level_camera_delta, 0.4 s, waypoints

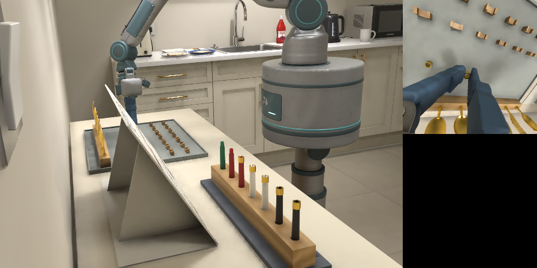R -264 380 1391, 7 97 -22, 29 -23 -93, 11. Base. Camera 444, -1 30 95, 100 4 0

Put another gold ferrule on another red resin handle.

R563417402499504499489 B500500500
